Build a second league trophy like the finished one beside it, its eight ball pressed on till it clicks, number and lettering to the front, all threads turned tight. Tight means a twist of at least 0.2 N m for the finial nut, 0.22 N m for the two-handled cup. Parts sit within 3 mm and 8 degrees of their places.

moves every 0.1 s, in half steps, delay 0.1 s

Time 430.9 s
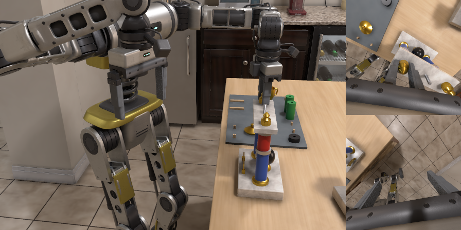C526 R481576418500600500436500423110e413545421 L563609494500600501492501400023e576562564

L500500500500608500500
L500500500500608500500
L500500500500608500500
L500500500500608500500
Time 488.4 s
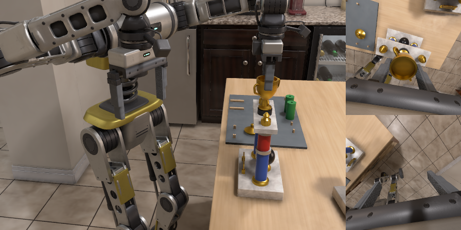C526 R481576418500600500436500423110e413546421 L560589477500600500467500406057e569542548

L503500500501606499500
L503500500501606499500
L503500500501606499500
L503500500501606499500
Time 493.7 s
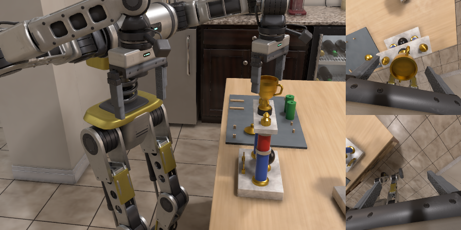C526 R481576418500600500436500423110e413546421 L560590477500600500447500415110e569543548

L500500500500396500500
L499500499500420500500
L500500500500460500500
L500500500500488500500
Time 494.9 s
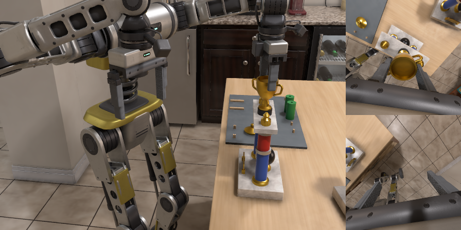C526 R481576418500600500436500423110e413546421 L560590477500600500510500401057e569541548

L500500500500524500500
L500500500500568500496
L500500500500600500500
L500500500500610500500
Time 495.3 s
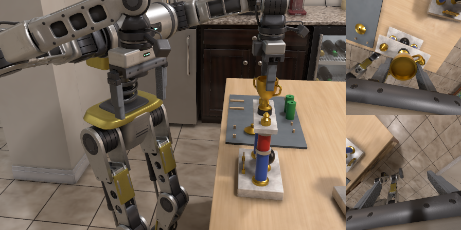C526 R481576418500600500436500423110e413546421 L560590477500600500478500402057e569543548

L500500500500610500500
L500500500501610499500e500502500
L500500500501610499500
L501500501501612499500
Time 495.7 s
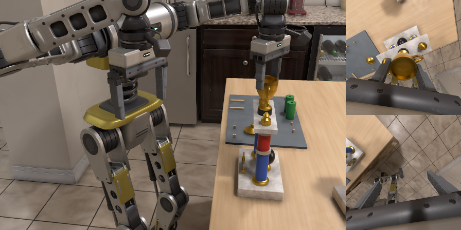C526 R481576418500600500436500423110e413546421 L560590477500600500414500449057e569544548

L501500501501612499500
L501500501500610497500
L501500501500610497500
L501500501500612497500
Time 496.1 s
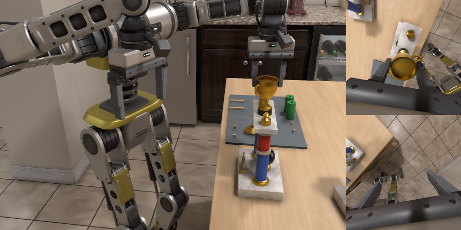C526 R481576418500600500436500423110e413546421 L560590477500600500404500528057e570546548

L503500500500612497500
L503500500500610497500
L503500500500610497500
L503500500500610497500
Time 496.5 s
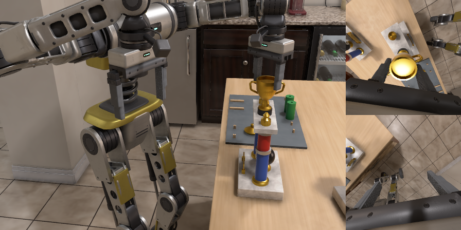C526 R481576418500600500436500423110e413546421 L560590477500600500455500589057e570548547

L503500500499612499500
L503500500500612500500
L503500500500610500500
L503500500500610500500
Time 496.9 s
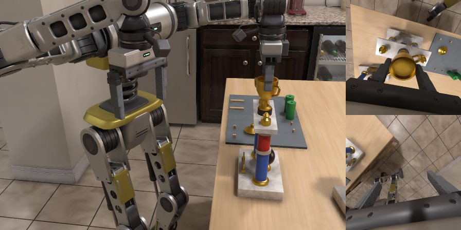C526 R481576418500600500436500423110e413546421 L560590477501600500535500594057e570549547

L503500500500586500500
L503500500500544500500
hold
hold
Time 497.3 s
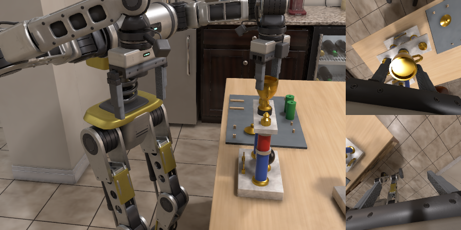C526 R481576418500600500436500423110e413546421 L560590477500600500575500566057e570550547

L501500499500512500500
L501500499500520500500
hold
L500500500500508500505
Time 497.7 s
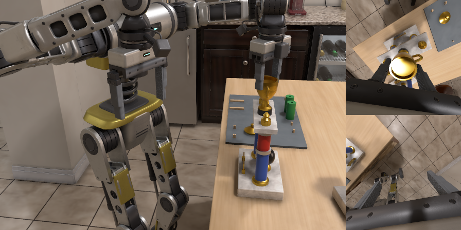C526 R481576418500600500436500423110e413546421 L560590477500600500580500560057e570550547

hold
hold
hold
hold
L501500501500512500500e500492503
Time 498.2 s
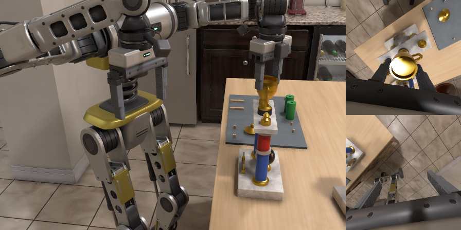C526 R481576418500600500436500423110e413546421 L560590477500600500580500560057e570550547

L500500503500520500500
L500500503500518500500
L501500501
hold
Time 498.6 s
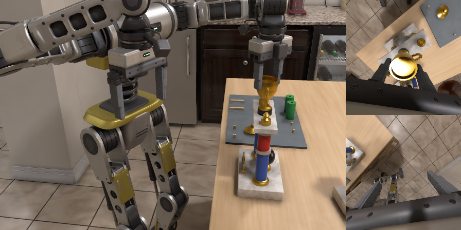C526 R481576418500600500436500423110e413546421 L560590477500600499585500552057e570549548

hold
L501500499500512500500
L501500499500520500500
L500500500500516500500
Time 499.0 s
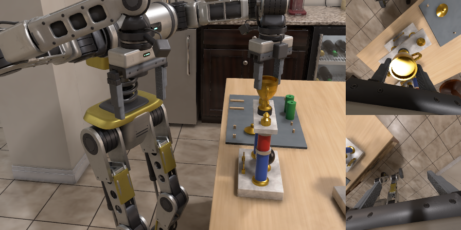C526 R481576418500600500436500423110e413546421 L560590477500600500588500547057e570549547

hold
hold
L500500503500504500512
hold
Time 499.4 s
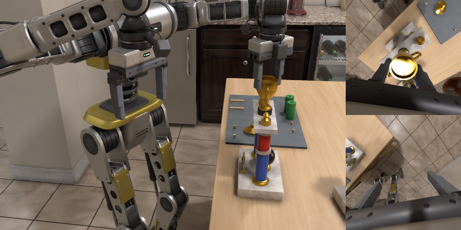C526 R481576418500600500436500423110e413546421 L560590477500600500589500545066e570549547

hold
hold
hold
hold
L500488500
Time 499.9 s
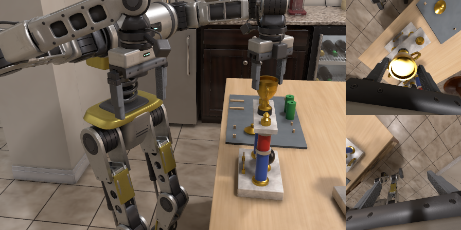C526 R481576418500600500436500423110e413546421 L560590477500600500590500544069e570549548

L500474500
L499464499
L497462503e494470503
L488466527503488500500e499462521
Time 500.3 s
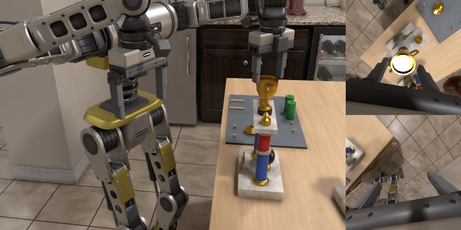C526 R481576418500600500436500423110e413546421 L560583477500600500590500544069e569545547

L481474556506476503500e508462545
L478498577509470505500e514474562
L483522587507466507461e520496573
L491546584507464507500e523520575
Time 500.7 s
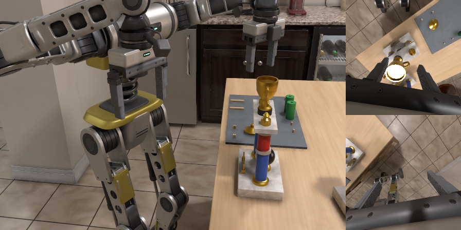C526 R481576418500600500436500423110e413546421 L556582492497600504579500562067e572540560

L500562576507464507500e520530573
L507572569506464508500
L511574567505464507500
L514576565505464507500
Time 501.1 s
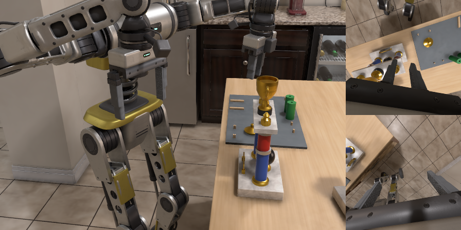C526 R481576418500600500436500423110e413546421 L557597508491599506559500580030e576547575

L514576562503464506500
L512578558503464506500
L514580556503464506500
L515582555503464506500
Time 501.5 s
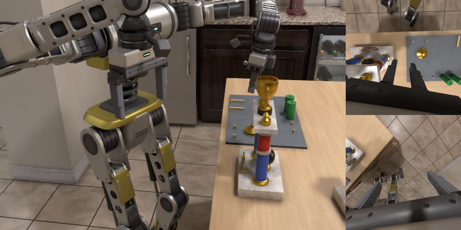C526 R481576418500600500436500423110e413546421 L560614520485599505535500593030e576556589

L515582555502464507500e487528559
L514582553502464507500
L514580553500464506500
L514582553500462506500
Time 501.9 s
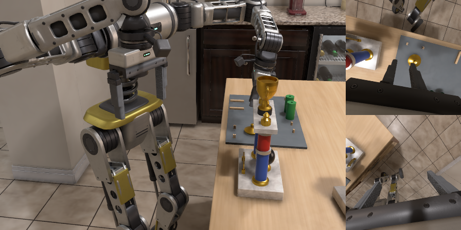C526 R481576418500600500436500423110e413546421 L563631532479598502509500600030e573562602

L514580553500464506500
L512572546500468506500
L510558536499474504500
L508534521499486501500
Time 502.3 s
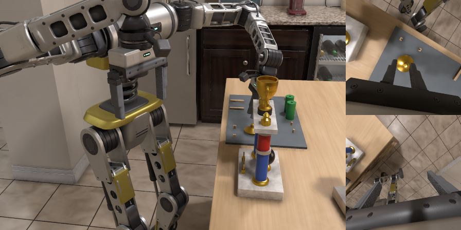C526 R481576418500600500436500423110e413546421 L566647542475597496485500599030e569567610

L503512508
L500500500500500500500
hold
L500502500
L500514500
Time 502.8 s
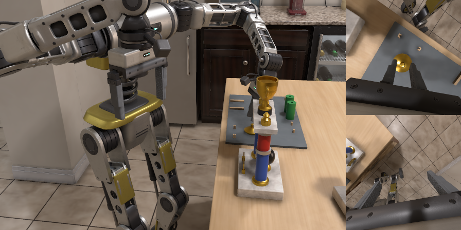C526 R481576418500600500436500423110e413546421 L566648543475597495483500599030e568567611

L500528500
L500534500
L500532500501500501500
L501520501
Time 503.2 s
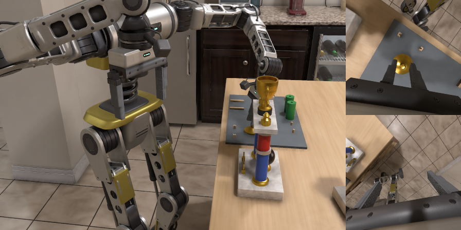C526 R481576418500600500436500423110e413546421 L566654543475597495483500599030e569569609

L500510500
hold
hold
L500500500500498500491
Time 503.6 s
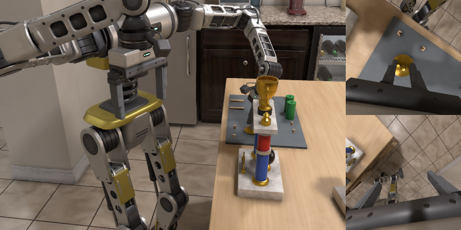C526 R481576418500600500436500423110e413546421 L566656543474597496483500599030e569570608

hold
hold
hold
L501500501500500500486
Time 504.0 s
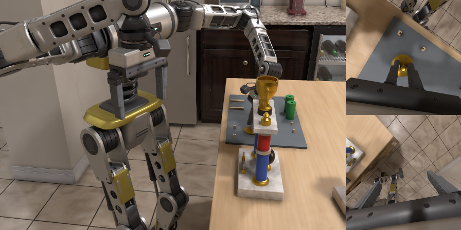C526 R481576418500600500436500423110e413546421 L566656543474597496482500598021e569570609

hold
L500500500
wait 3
L500486500
L500468497
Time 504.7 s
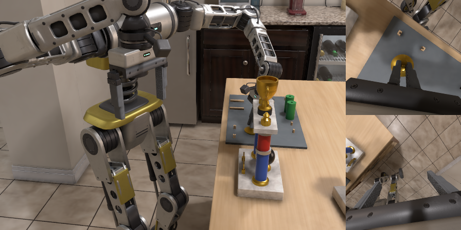C526 R481576418500600500436500423110e413546421 L566656543474597496482500598013e569570609

L499444486500496500500e500478506
L498426476500490500500e501476501
L497412465500488500500e504476496
L495408458500486500500e508474488
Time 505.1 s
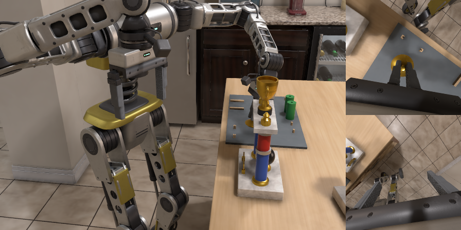C526 R481576418500600500436500423110e413546421 L566643540475597494478500597013e569565610

L495406452500486500500
L495406449499486501500
L496408448499486501500
L495410449500486500500
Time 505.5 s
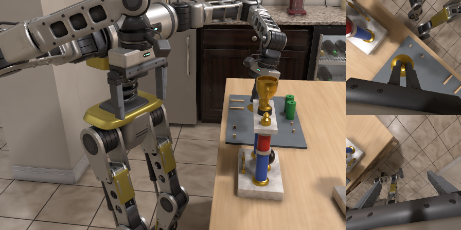C526 R481576418500600500436500423110e413546421 L565622529475597491468500595013e572560604

L495408449500486500500
L495408446499486501500
L495410446499486501500e511460450
L495410446501486501500
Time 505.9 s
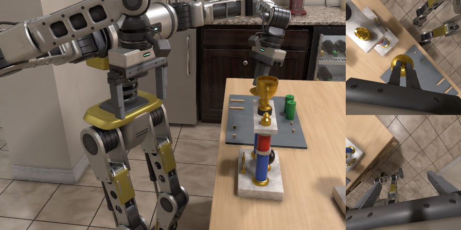C526 R481576418500600500436500423110e413546421 L564603518476596488458500591013e574553595

L496410445500486500500
L495414441500486500500
L494418435500484500500
L494426427500484500500
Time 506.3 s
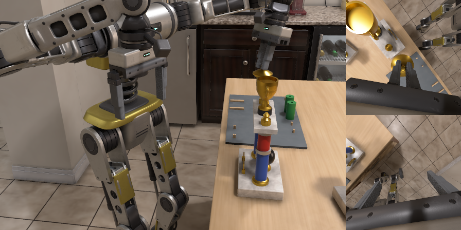C526 R481576418500600500436500423110e413546421 L563584506477596487448500586013e575544582

L492446417499484499500
L490468410499484499500e487468420
L492492414499486499500
L494508427500490500500
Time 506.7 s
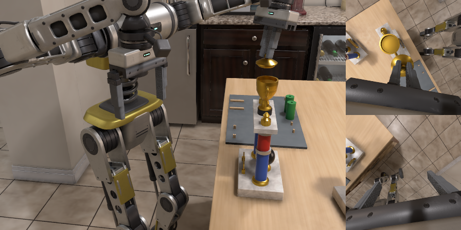C526 R481576418500600500436500423110e413546421 L561573488480597484438500579013e572537565

L498512458500494500500
hold
L500500500
hold
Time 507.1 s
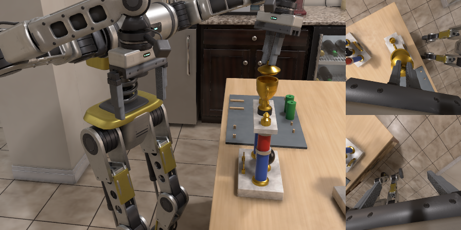C526 R481576418500600500436500423110e413546421 L560575480480597483435500576013e571538560

hold
L497500492
L495502485
L494504483
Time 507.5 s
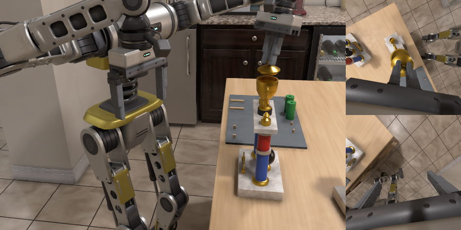C526 R481576418500600500436500423110e413546421 L560575479480597483436500577013e571538558

L497506486
L498508490
L500510494
L499512499
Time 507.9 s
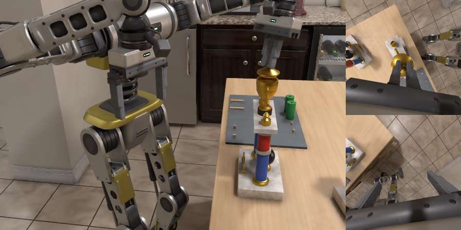C526 R481576418500600500436500423110e413546421 L559577476480597483436500577013e571538556

L499512499
L500508500
L500504500
hold
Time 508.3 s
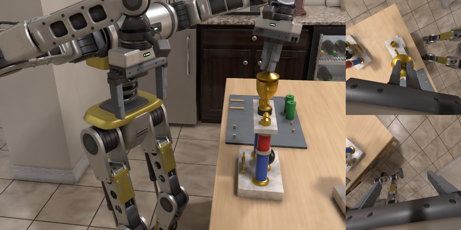C526 R481576418500600500436500423110e413546421 L559579476480597483436500576013e571539556

hold
hold
L500510500
L500522500
L500530500
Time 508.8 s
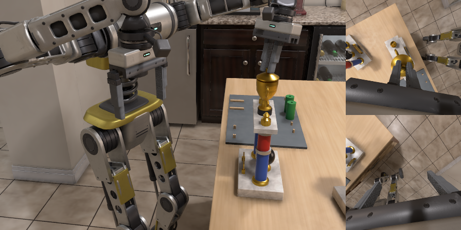C526 R481576418500600500436500423110e413546421 L559579476481597483436501576013e571540557

L500536500
L500534500
hold
hold
